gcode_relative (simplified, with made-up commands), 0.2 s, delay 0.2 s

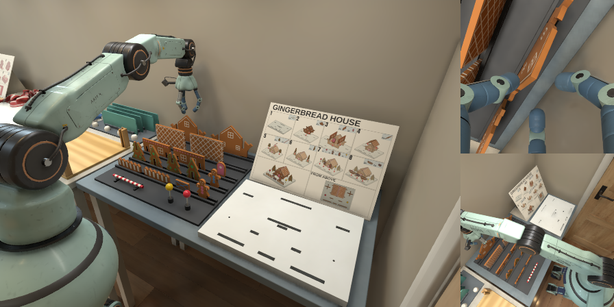R 677 45 178, -1 0 -100, 99 -13 -1, 41, tips 0 -29 147, 25 14 146, -25 14 146. Base. Camera -283 -556 573, 81 33 -49, 38 -92 1

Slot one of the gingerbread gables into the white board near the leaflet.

G91 G1 X-0.3 Y0.2 Z-20.6 A0.0 B0.0 C0.0 S15.2
M100 (thumb) 0.0 -0.3 -0.8
M100 (index) 0.0 0.6 -1.1
M100 (middle) 0.0 0.6 -1.1
